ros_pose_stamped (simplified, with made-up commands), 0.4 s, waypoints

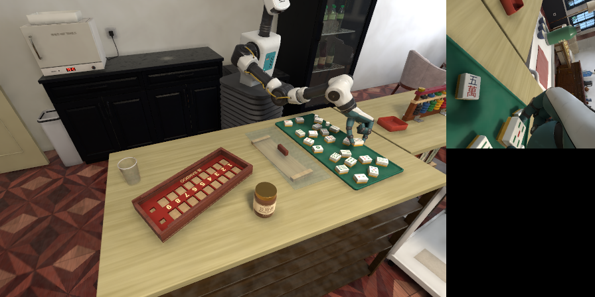R 765 -187 82, 37 -29 -88, 56 83 -4, 20, tips 15 23 124, 15 72 125, 6 43 69, -9 40 62, -21 39 55. Base. Camera 1004 -1081 611, -63 50 -60, 64 77 -3
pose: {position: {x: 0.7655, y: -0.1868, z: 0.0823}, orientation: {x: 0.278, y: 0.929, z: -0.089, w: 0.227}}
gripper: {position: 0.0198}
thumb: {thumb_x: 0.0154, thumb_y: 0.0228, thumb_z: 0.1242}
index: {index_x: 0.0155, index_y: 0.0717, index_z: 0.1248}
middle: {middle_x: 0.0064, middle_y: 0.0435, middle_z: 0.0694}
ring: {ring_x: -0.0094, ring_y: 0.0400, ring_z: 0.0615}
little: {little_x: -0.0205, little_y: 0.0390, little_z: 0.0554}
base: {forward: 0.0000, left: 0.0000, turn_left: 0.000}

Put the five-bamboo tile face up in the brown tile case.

pose: {position: {x: 0.7142, y: -0.2868, z: 0.0828}, orientation: {x: 0.344, y: 0.907, z: -0.111, w: 0.215}}
gripper: {position: 0.0052}
thumb: {thumb_x: 0.0163, thumb_y: 0.0360, thumb_z: 0.1214}
index: {index_x: 0.0170, index_y: 0.0584, index_z: 0.1219}
middle: {middle_x: 0.0064, middle_y: 0.0435, middle_z: 0.0645}
ring: {ring_x: -0.0095, ring_y: 0.0410, ring_z: 0.0572}
little: {little_x: -0.0206, little_y: 0.0395, little_z: 0.0523}
